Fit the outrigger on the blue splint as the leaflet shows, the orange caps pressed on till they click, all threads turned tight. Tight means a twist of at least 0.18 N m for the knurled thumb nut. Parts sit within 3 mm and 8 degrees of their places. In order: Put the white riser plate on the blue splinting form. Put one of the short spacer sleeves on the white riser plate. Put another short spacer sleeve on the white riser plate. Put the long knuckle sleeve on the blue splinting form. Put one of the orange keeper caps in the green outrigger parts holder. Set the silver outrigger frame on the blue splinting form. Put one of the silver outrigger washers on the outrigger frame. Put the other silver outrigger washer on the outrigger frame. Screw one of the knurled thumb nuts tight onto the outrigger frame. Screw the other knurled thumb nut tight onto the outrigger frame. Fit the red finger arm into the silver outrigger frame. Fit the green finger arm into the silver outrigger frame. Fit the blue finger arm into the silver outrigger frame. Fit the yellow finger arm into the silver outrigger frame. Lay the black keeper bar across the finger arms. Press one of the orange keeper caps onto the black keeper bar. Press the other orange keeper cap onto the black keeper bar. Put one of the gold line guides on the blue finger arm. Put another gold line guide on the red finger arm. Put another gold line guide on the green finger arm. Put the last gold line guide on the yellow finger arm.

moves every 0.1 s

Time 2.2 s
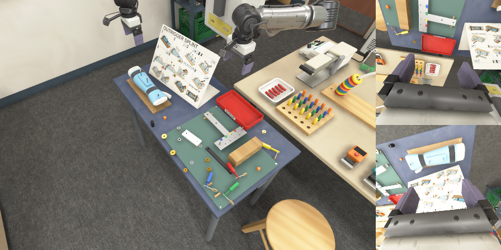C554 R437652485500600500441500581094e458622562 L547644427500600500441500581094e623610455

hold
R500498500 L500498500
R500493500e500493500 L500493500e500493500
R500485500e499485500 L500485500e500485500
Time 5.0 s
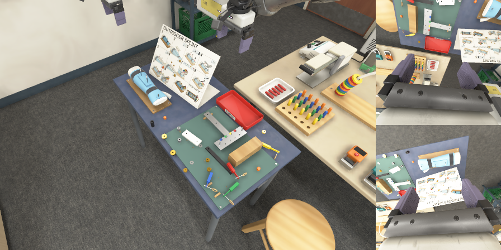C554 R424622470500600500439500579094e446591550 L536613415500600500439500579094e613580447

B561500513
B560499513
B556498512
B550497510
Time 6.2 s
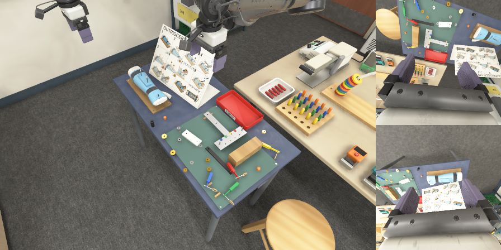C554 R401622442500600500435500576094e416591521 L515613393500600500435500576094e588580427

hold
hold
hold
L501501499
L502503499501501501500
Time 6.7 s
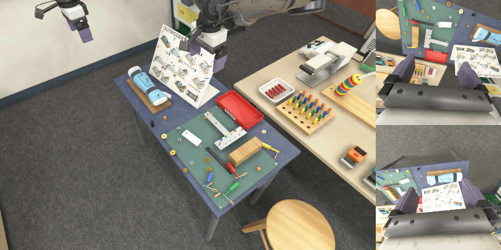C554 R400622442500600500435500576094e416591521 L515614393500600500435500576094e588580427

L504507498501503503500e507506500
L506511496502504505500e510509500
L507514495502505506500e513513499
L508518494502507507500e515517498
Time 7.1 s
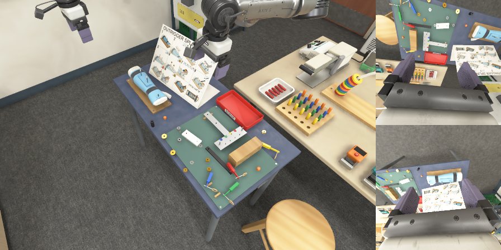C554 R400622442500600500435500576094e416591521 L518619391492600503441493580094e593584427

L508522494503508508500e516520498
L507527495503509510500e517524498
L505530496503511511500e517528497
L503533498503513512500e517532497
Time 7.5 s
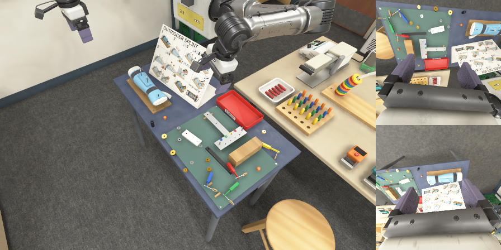C554 R400622442500600500435500576094e416591521 L521631389478597510456481588094e600594426

L499536500502513513500e514534496
L496537501501513513500e511534496
L494537503501513511500e509534496
L493536504500513510500e506533496
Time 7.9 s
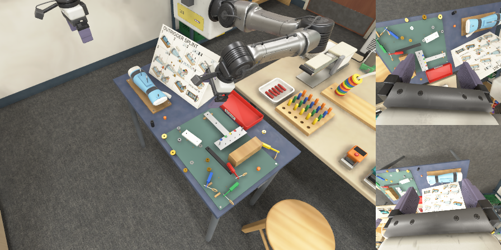C554 R400622442500600500435500576094e416591521 L519647390463591518479473594094e605610424

L493535504499512508500e503530496
L495534505498511505500e502526497
L497532505497509502500e499523496
L498530503497508499500e497518496
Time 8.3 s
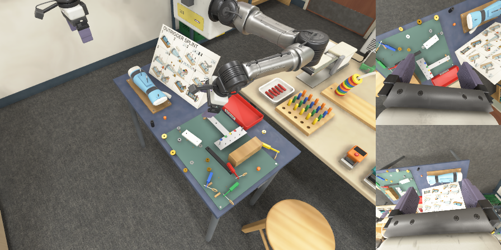C554 R400622442500600500435500576094e416591521 L516662392460589521496476597094e606622423

L498530503497509498500e496514495
L499530504497509497500e495514495
L498527505496509497500
L496526506496510497500
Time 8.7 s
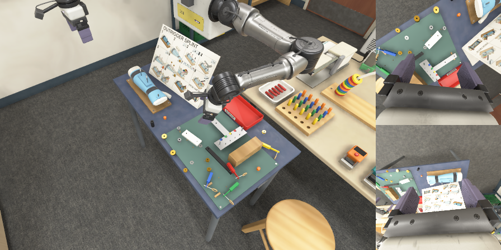C554 R400622442500600500435500576094e416591521 L516674394467592521509481598094e604628421

L495525506495511496500e492514494
L494524506495511496500e491513493
Re500499501 L493522506495511496500e489505493
L493520505495512496500e489503492
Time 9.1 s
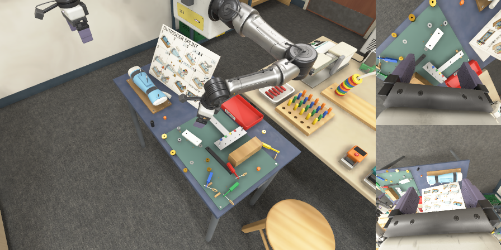C554 R400622442500600500435500576094e415591521 L513684396475595520523486596094e600633418

L493520505493514496500e488501491
L493520506493515495500e487501491
L494516505494513495500e488500492
L496513503495511496500e490498493
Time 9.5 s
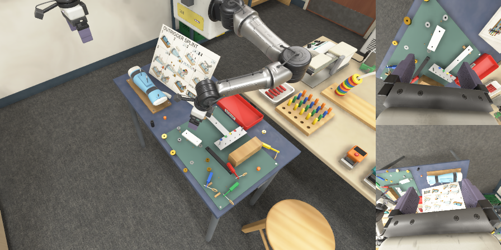C554 R400622442500600500435500576094e416591521 L510692398485598515542493591094e595633415

L497511501495510496500e490497494
L498509501494510496500e491498495
L498508501494509496500e492496495
L499507500495508496500e492495495
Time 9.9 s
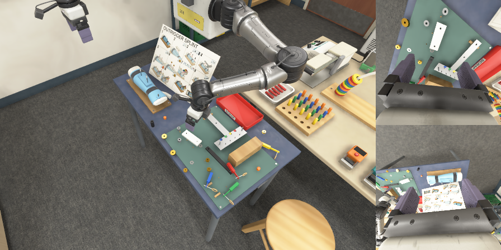C554 R400622442500600500435500576094e416591521 L509696398493599508554497584094e591632413

L499505499496508497500e492494495
L500504498496507497500e494496497
L501503498496506497500e495497497
L501502499497505497500
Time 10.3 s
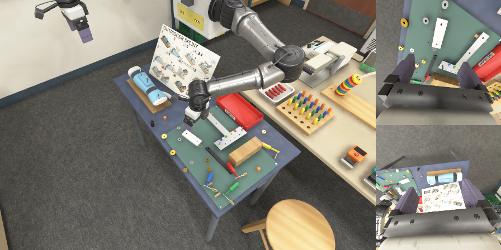C554 R400622442500600500435500576094e416591521 L509697398498600502562499578094e588630411

L500501499498504498500
L500501499498503499500e498496498
hold
hold
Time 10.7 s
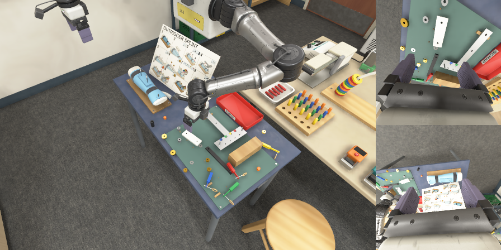C554 R400622442500600500435500576094e415590521 L509698397500600500565500576094e587629411

hold
hold
R499502508500503500500 L500508500500501499460
R498505518500507500500 L500518500500501499460
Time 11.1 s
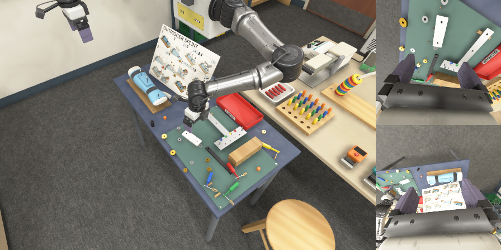C554 R400623444500600500438500578094e414590523 L509700397500600500566500575094e586629411

R496507529500512500500 L499530502500500500460
R496510537500515500500 L499538502
R496511542500516500500 L499540501499500500460
R496512544500517500500 L498537501499500500463e486508495
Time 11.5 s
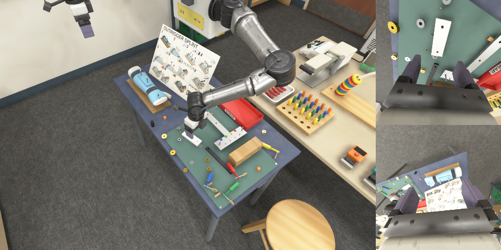C554 R398627461499600500457500590094e402586540 L509716398500600500566500575066e582633409

R495512545500518499500 L499529501e488505496
R495512544500518499500 L500519500e490503497
R496511544500518500500 L500509500e497501499
R496512544501517500500
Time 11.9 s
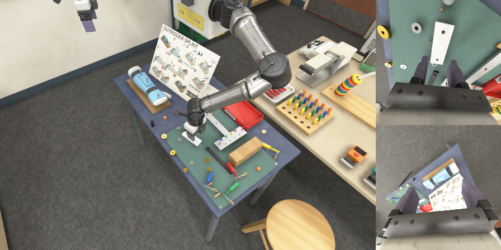C554 R396632480499600499483501599094e394584560 L508723398500600499566500575043e578635407

R495512544501517499500
R495512543500517499500
R495511544500518500500e495500542 L500500500
R496511544501518500500e498500542
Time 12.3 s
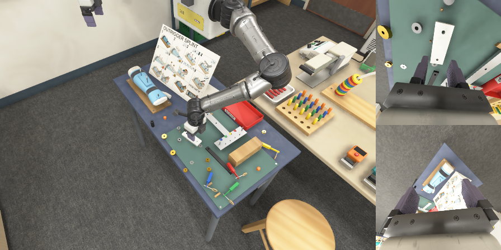C554 R394638500500600500510501600094e390584579 L508723398500600500566500575043e578635407

R496512544501517500500e498503542
R496512544500517500500e499507543
R495512543500517499500e500509543
R495512543500518499500e502511543
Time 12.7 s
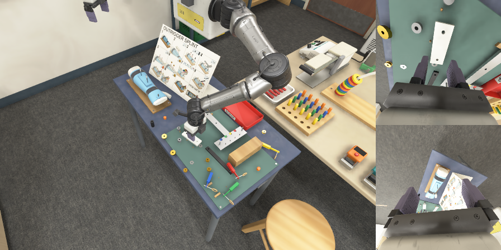C554 R391643519500600500535500594094e389587598 L508723398500600500566500575043e578635407

R496512544501518500500e503513543
R496512544501517500500
R495512544500517500500e504527544
R495512543500517500500e506531544
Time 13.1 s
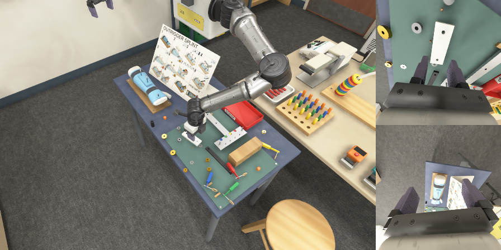C554 R389648538500600499559501581094e390596617 L508723398500600500566500575043e578635407

R496512541501517500500
R497510537501515500500
R497508529500511500500e508527527 L500500500
R498505520500508500500
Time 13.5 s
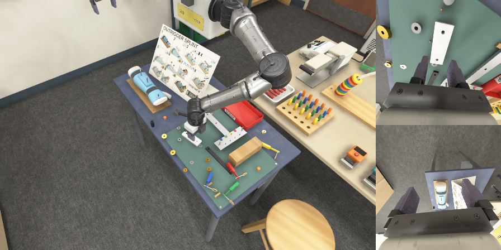C554 R388652553500600500574500567094e394608633 L509723398500600500566500575043e578635407

R499503510
hold
hold
hold
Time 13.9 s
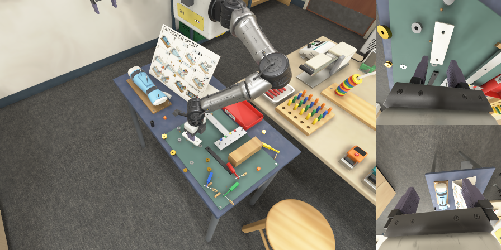C554 R387653554500600500575500566094e395610636 L509723398500600499566500575043e578635407

L500509500
L500517500
L500520500
L500519500
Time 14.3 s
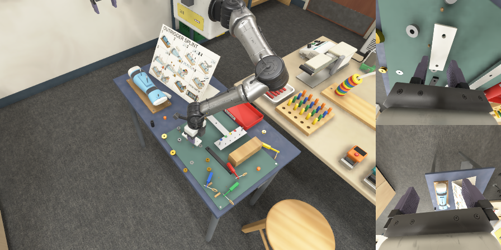C554 R387653554500600500575500566094e395610636 L509730398500600500566500576043e575637407

L500514500
L500509500
L500505500
hold
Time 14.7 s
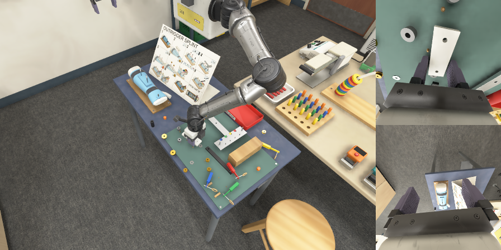C554 R387653554500600500575500566094e395610636 L509734398500600500566500576043e573639406

L500500500
hold
L500499500501500500460
L500499500501500500460
L500500500500500500460
hold
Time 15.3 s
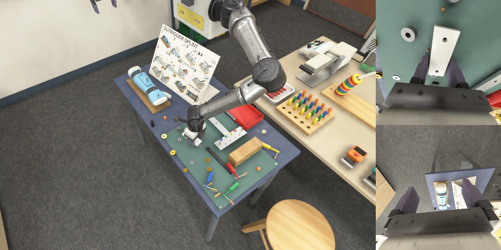C554 R387653554500600500575500566094e395610636 L509734398500600500566500575043e574639406

hold
hold
hold
hold
L500500500500500500464
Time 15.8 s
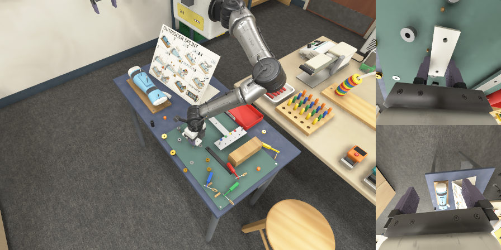C554 R387653554500600500575500566094e395610636 L509734398500600500566500575035e573639406

hold
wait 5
L497490502
L493480506500501500500
L483476516500502500500
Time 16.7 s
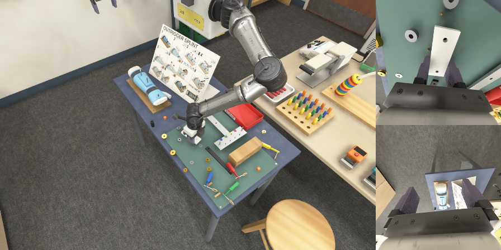C554 R387653554500600500575500566094e395610636 L507730399500600500566500575035e574638407

L472475526500502500500e483491495
L465477533500503500500
R499499500 L463478534500503500500
L464479534500503500500
